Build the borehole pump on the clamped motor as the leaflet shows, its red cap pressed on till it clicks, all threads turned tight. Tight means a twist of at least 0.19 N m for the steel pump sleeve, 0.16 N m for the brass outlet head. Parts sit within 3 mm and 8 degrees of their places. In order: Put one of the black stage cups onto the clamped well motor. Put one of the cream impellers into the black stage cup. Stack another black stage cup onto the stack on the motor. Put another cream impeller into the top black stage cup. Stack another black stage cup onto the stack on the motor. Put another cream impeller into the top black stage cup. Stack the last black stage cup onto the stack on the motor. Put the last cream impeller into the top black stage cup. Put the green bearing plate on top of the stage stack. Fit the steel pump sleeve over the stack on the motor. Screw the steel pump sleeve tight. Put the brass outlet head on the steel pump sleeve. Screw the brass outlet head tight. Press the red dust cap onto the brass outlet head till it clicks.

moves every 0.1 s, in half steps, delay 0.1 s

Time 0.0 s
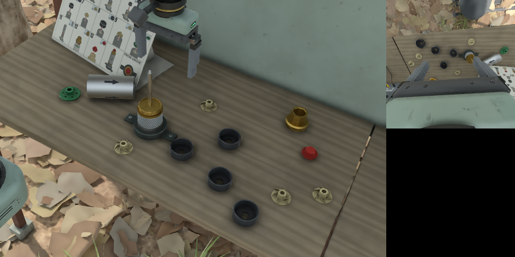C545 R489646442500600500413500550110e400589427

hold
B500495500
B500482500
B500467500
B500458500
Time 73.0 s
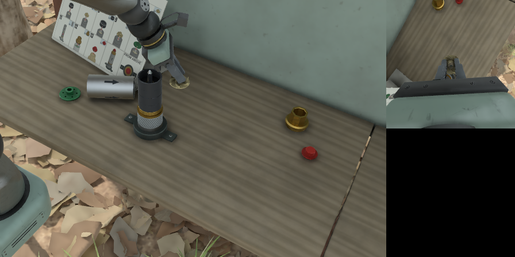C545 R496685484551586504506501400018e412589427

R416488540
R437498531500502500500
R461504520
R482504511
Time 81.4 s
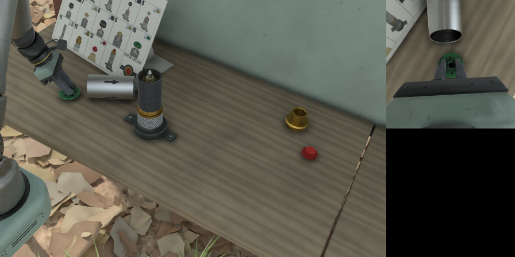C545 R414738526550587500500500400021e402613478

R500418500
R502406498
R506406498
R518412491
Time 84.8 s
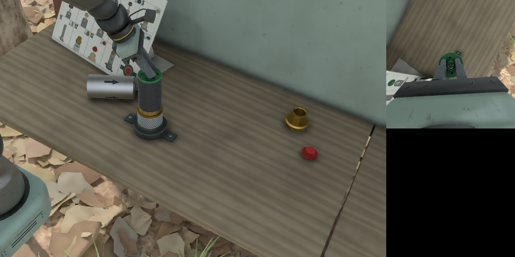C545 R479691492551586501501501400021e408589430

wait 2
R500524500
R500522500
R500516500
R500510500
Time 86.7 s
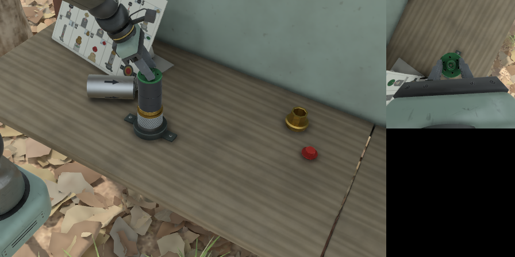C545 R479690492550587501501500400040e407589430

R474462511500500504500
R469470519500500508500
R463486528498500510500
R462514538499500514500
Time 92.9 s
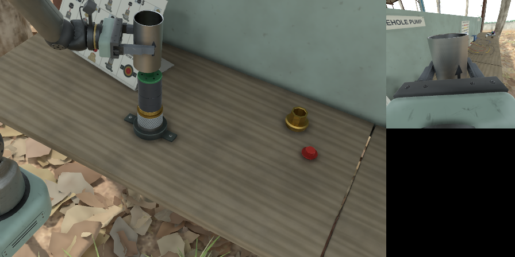C545 R481666493600502502502499400072e401591443

hold
hold
R498500500
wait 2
R500504500
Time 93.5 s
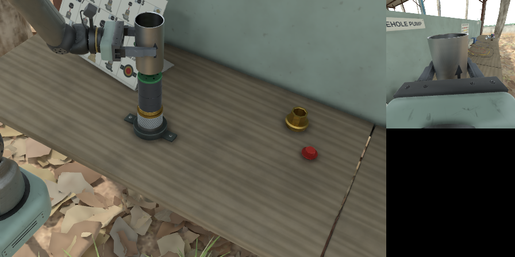C545 R481666492600500502502499400072e402592444

R500512500
R500524500500500498500
R500532500
R500538500
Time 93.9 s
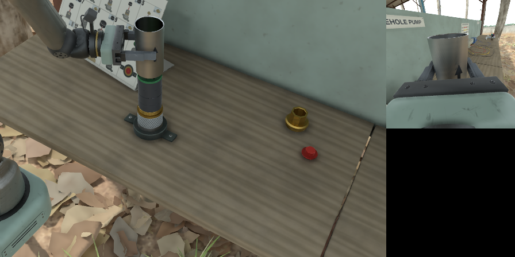C545 R481670492600499502502499400072e402593447

R500544498
R500554500
R500562500
R500568500
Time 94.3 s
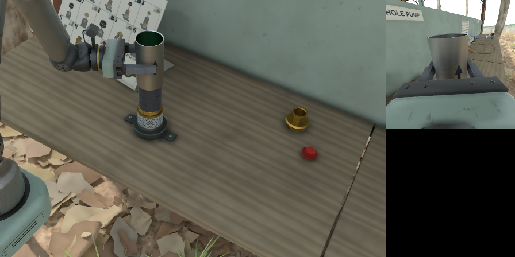C545 R481681492600499502502499400072e405598457

R500570500
R500564500
R500558500
R500544500
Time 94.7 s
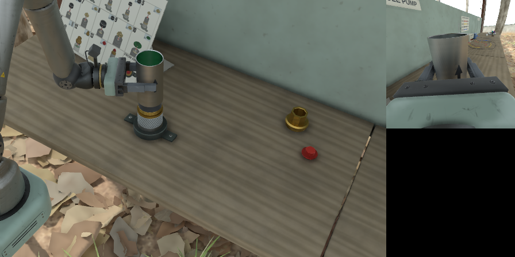C545 R481696492600499502502499400072e409608471

R500528500
R500516500
R500510500
R500504500
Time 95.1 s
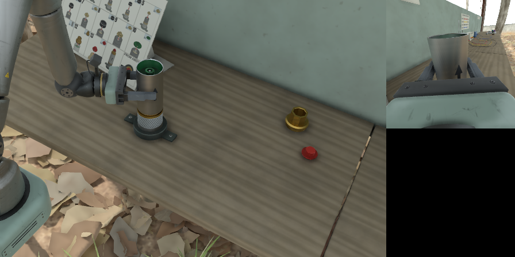C545 R481702492600499502502499400072e411614477

hold
hold
R500504500500500500526
hold
hold
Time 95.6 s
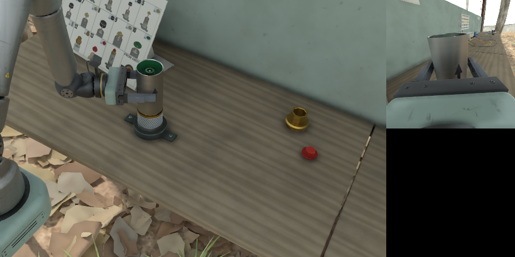C545 R481703492600499502502499400096e411615477

hold
R500500500500500502500
R500498500500500508500
R500496500501500516500
R498492498499502524500
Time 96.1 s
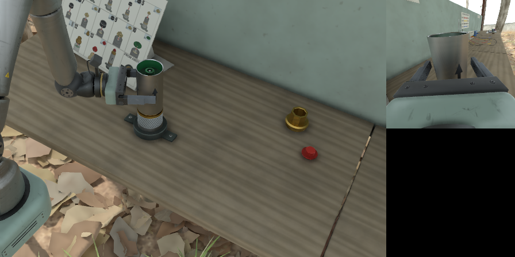C545 R481703492600502502502499400098e411613476

R498492498499502532500
R498492500499500534500
R498490500500500536500
R496490500500500536500
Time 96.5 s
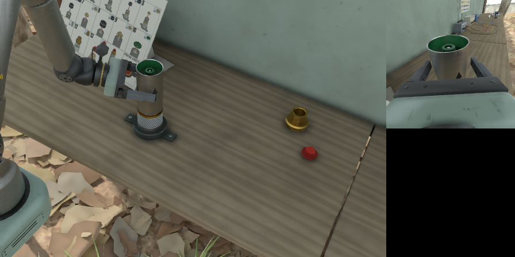C545 R481701492597523501501499400098e410603463

R494490500500500536500
R494492500500500538500
R496490500500500538500
R496490500500500536500
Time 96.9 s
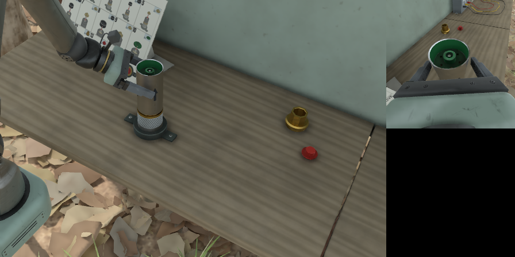C545 R480699492585552500501499400098e407593444

R494492500500500536500
R496494500500500536500
R496494500500500536500
R496494500500500536500
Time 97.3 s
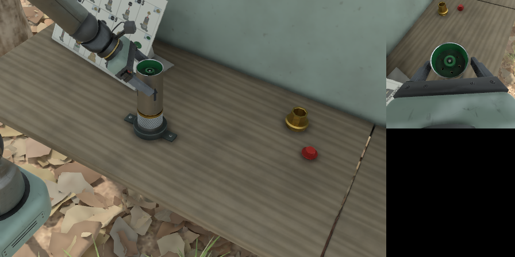C545 R479697492570571500501500400098e406590438

R496494500500500536500
R498496500500500536500
R498498500500500536500
R496496500500498538500
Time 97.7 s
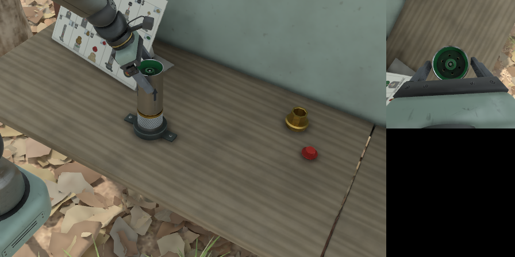C545 R478696492549587500501500400098e408590433

R496496500500498538500
R496496500500500536500
R496494500500500536500
R496494500499500534500
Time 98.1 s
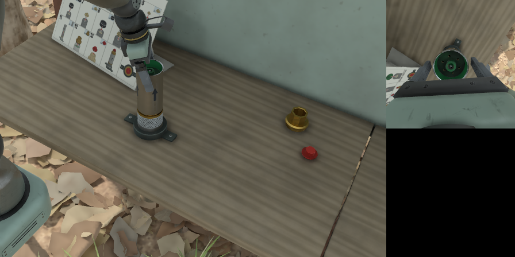C545 R478695492523597500501500400098e414591433

R496496500499500528500
R498496500499500520500
R498496500500500510500
R500500500500500504500
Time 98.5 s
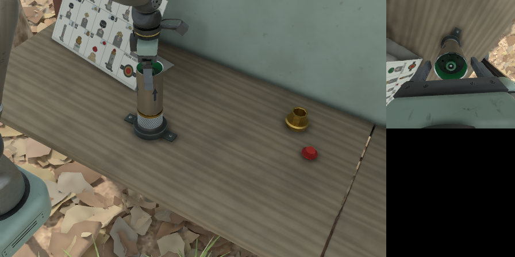C545 R477693492501600500501500400098e421593434

hold
hold
hold
R500500500500476500500
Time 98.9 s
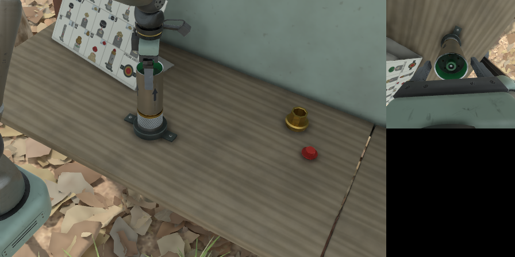C545 R477694492500600500501500400098e421593435

R500500500500450500500
R500500500500430500500
R500500500500420500500
R500500500500434500500
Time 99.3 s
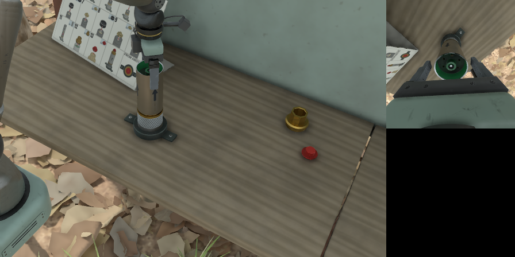C545 R477693492500600500534500406098e422593434

R500500500500456500500
R500500500500466500500e519502481
R500502498500470500500e542506460
R502502498500470500500e556512449
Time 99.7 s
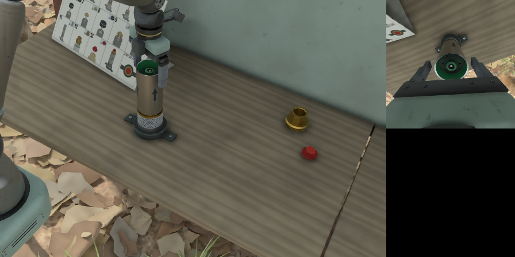C545 R477694493500600500568500427098e424594431

R500500500500468500500e564522445
R498500502500460500500e577534437
R500498500500462500500e577540439
R500496502502478500500
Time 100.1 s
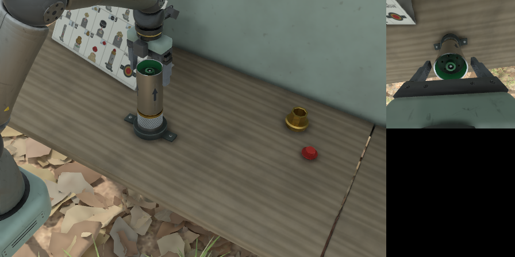C545 R477694492500600500585499447098e439598419

R498498502
hold
hold
R500500500500500500461
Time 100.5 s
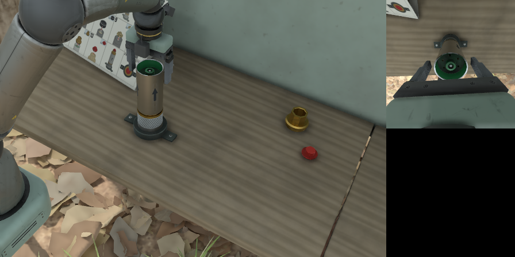C545 R477693492501600500590500455098e444601415

hold
hold
hold
R500500500500510500500e510506496
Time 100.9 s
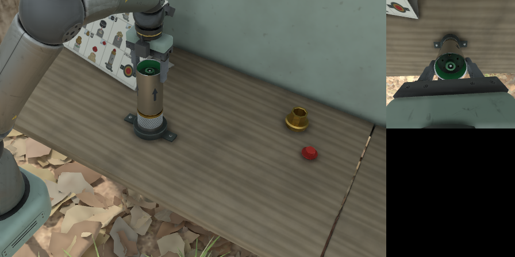C545 R477693492501600500590500455071e444601415

R500500500500534500500e514508493
R500500500500560500500
R500502500500586502500
R500502502500602502500
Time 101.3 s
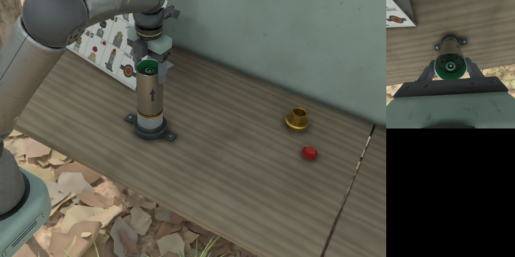C545 R477693492501600500576500435071e444601414

R500502502500608502500
R500502502500608500500
R500502502500608500500
R500502502502608500500
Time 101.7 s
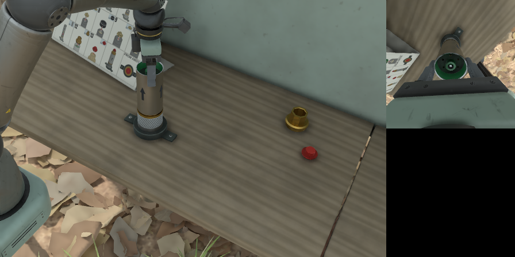C545 R477693492500600500495500400071e436597421

R500502502502608500500
R500502502502610500500
R500502502502610500500
R500502502502608500500
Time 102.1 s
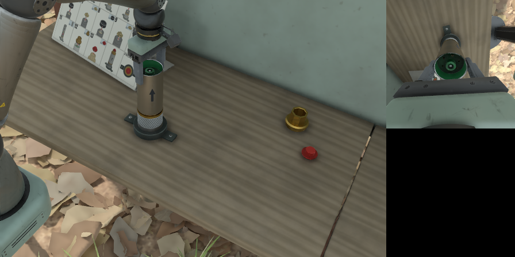C545 R477693492500600500430500429071e432595425

R500502502502608500500
R500502502502608500500
R500502502502608500500
R500502502500608500500
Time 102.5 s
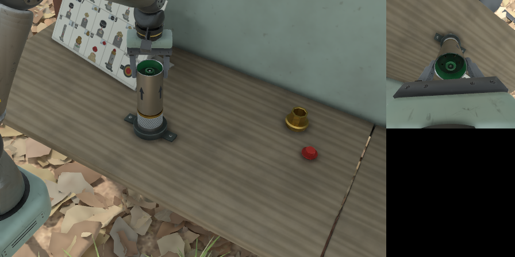C545 R477694492500600500400500504071e428594428

R500502502500610500500
R500502502500610500500
R500502502500608500500e492498506
R500502502500608500500
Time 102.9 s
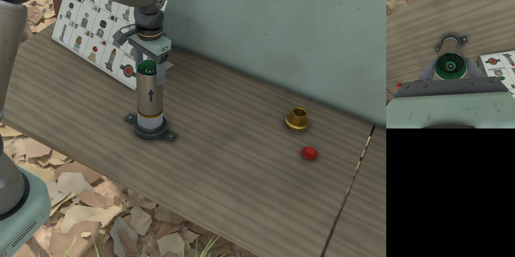C545 R477694492500600500436500577071e424593431

R502502502500608500500
R502502502500610500500
R502502502500610500500
R502502502500608500500
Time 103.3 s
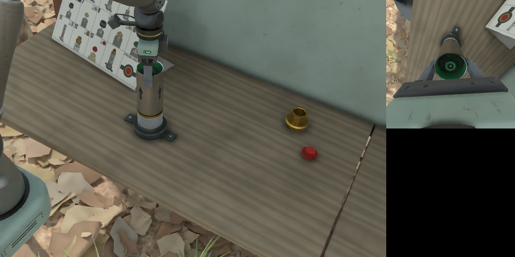C545 R477694492500600500513500599071e422593433

R500502502500608500500
R500502502500608500500
R500502502500608500500
R500502502500610500500e496500504
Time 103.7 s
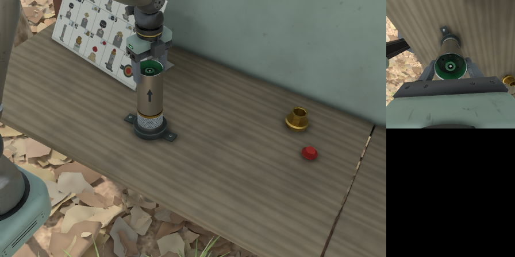C545 R477694492500600500582500558071e420593436

R500502500500608500500
R500502500500602500500
R500502500500586500500
R500500502500564500500
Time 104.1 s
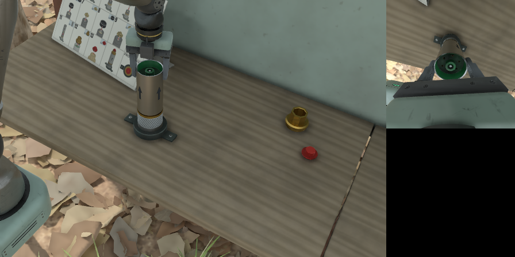C545 R477694492500600500598500480071e418593437

R500500502500534500500
hold
hold
R500500500500498500514
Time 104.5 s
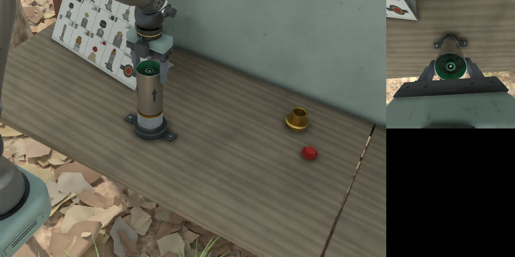C545 R477694492500600500587500451071e418593438

hold
hold
R500500500500500500500
hold
R500500500500482500500
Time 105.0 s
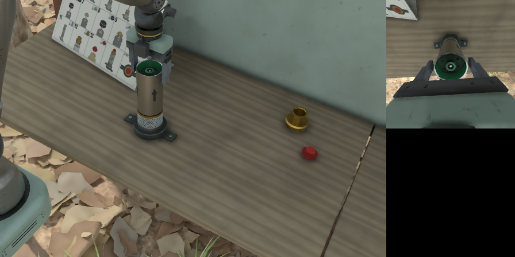C545 R477694492500600500588500452085e418593438

R500500500500454500500
R500500500500428500500
R500500500500410500500
R500500500500400500500
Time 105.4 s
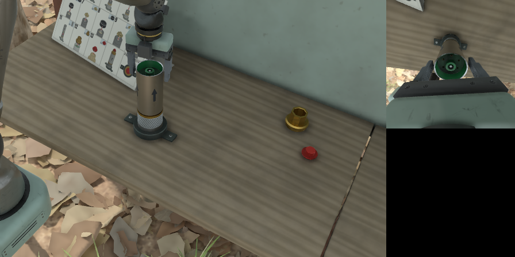C545 R477694492500600500598500482085e418593438

R500500500500398500500
R500502500500398500500
R500502500500398500500
R500500500500396500500
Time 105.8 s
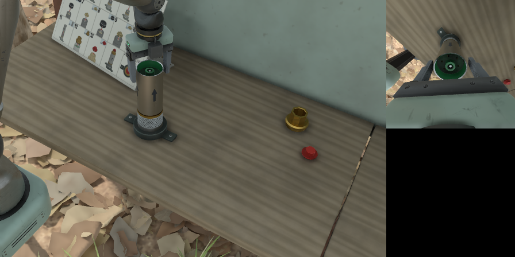C545 R477694492500600500583500555085e420593436

R500500500500396500500e513502485
R500500500500398500500
R502500500500398500500
R500500500500398500500
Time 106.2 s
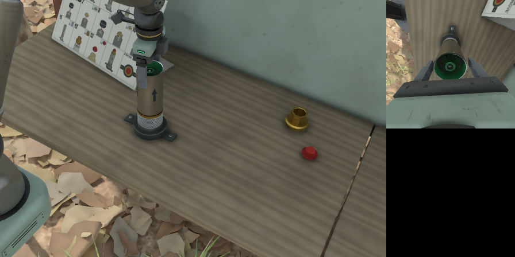C545 R477694492500600500520500598085e422593433

R500500500500398500500
R500500500500398500500
R500500500500398500500
R500500500500396498500
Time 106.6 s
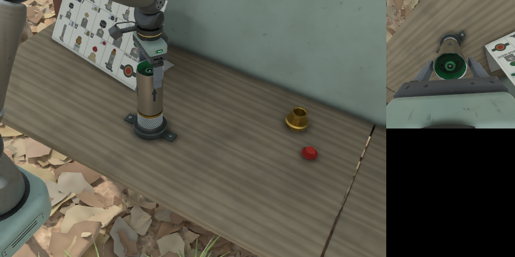C545 R477694492500600500445500583085e424594431

R500500500500396498500e515502485
R500500500498398500500
R502500500498398500500
R498500500500398500500
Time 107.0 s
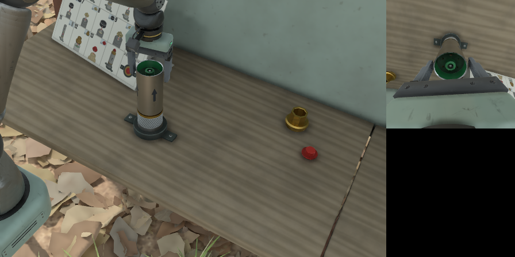C545 R477694492500600500402500520085e427594429

R498500500500398500500
R500500500500398500500
R500500500500398500500
R500500498500398500500e523508481
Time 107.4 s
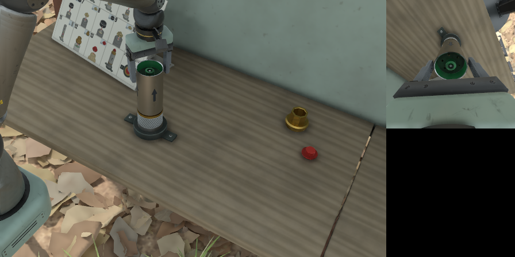C545 R477694493500600500417500445085e430595426

R500500500500396500500
R502500500500398500500
R500500500500398500500
R500500500500398500500
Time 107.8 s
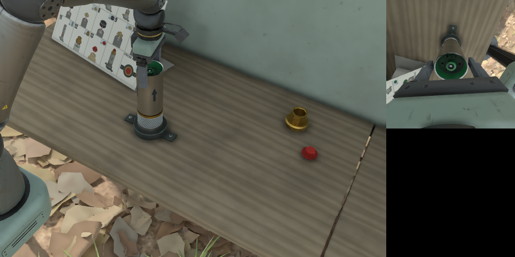C545 R477694492500600500490500401085e436597421

R500500500500398500500
R500500500500398500500e531516475
R500502500500398500500
R500502500500412500500
